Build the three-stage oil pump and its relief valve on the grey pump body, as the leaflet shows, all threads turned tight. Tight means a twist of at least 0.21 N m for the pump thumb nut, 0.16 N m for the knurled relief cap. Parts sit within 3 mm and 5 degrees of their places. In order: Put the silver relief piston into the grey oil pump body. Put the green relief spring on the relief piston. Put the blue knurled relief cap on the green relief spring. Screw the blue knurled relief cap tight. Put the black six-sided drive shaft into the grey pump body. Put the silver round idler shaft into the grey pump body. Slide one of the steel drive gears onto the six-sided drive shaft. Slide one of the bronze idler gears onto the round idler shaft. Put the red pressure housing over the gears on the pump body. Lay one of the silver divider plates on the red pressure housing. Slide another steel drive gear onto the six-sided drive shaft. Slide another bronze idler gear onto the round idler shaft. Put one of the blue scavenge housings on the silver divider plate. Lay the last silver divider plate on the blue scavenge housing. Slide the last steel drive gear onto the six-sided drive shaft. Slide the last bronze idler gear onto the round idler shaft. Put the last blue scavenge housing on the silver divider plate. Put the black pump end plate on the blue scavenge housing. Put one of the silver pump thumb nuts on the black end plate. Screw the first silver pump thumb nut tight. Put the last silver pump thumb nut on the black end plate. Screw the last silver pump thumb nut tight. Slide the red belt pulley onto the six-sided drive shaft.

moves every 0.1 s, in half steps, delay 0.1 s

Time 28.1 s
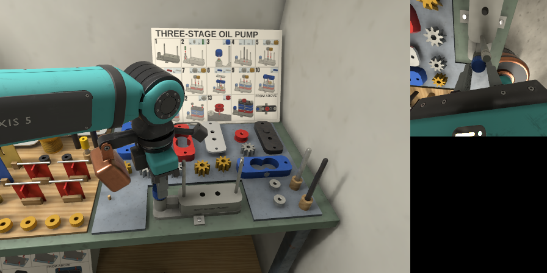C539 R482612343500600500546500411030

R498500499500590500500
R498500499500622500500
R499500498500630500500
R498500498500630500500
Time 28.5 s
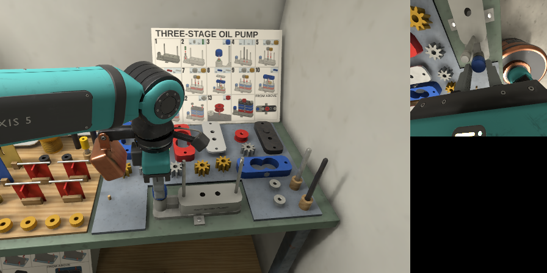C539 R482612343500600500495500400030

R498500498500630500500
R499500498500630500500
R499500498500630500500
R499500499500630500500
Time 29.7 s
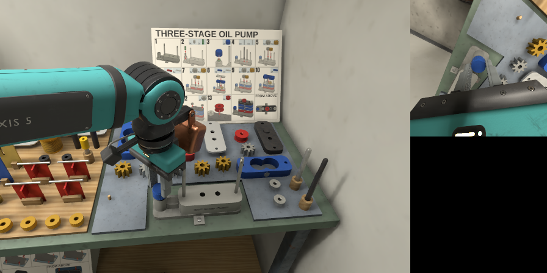C539 R482612343500600500445500584030

R497500498500628500500
R498500499500630500500
R498498498500630502500
R498498498500630502500
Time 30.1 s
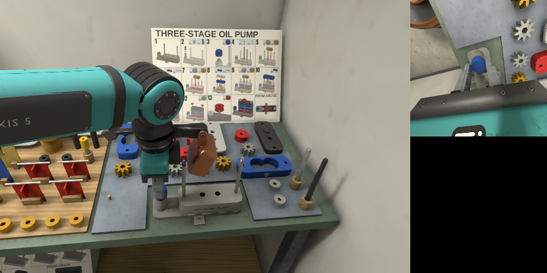C539 R482612343500600500512500599030

R498498498500630500500
R497498499500630500500
R499498498500630500500
R499498499500630500500
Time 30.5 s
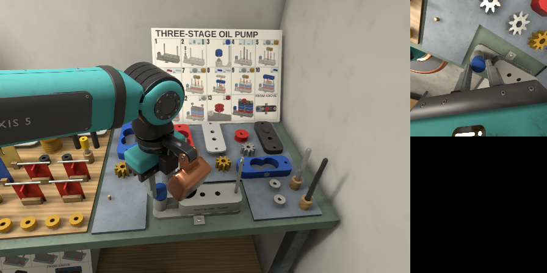C539 R482612343500600500580500560030

R498498499500630500500
R498498499499628502500
R498498500500628502500
R498498498500610502500
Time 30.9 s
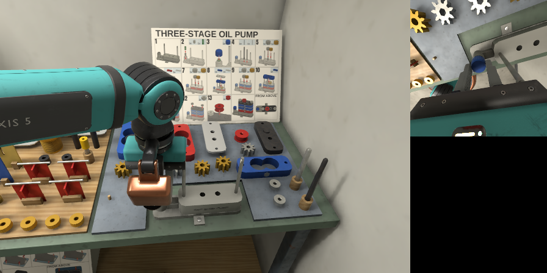C539 R482612343500600500597500475030

R498498499501576502500
R497498499500518500510
R497498499500450500500
R499498498500400500500
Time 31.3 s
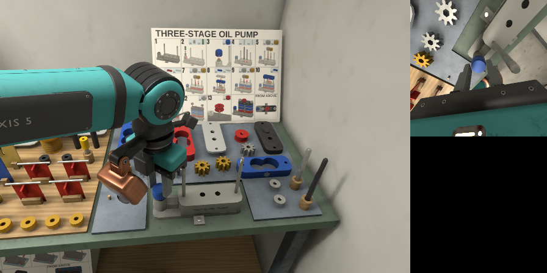C539 R482612343500600500586500450040

R499498498500374500500
R499498498500366500500
R498498500500364500500
R498498500500364500500
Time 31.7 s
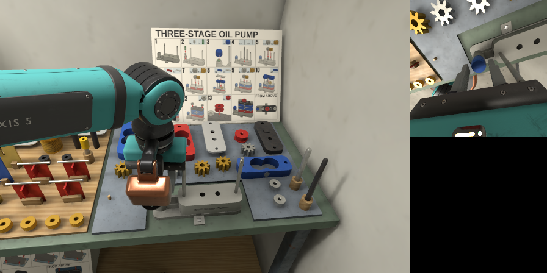C539 R482612343500600500597500523040

R498498499500364500500
R498498499500366500500
R499498499501366499500
R499498498502366499500
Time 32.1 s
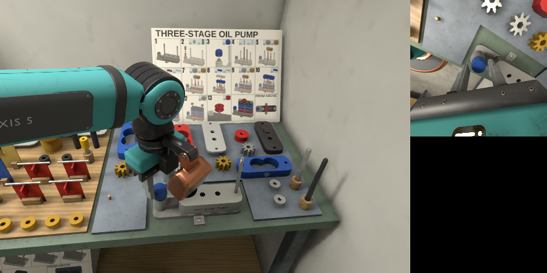C539 R482612343500600500548501588040

R499498498502364499500
R500498498500364500500
R498498498500366500500
R499498498500366500500
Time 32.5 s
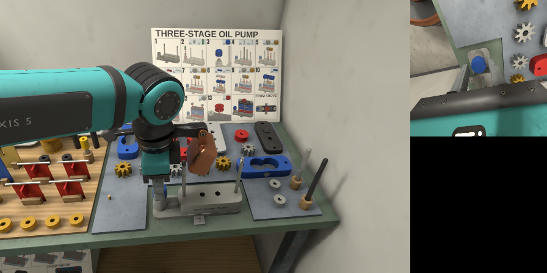C539 R482612343500600500467500594040

R498498499500366500500
R498498499500366500500
R499498498500366500500
R499498498503366501500
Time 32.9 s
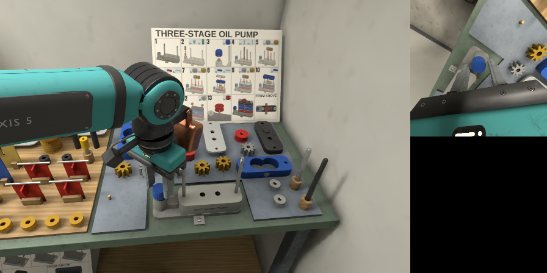C539 R482612343500600500404500530040

R499498498503364501500
R500498498500364500500
R498498500500364500500
R498496499500366500500
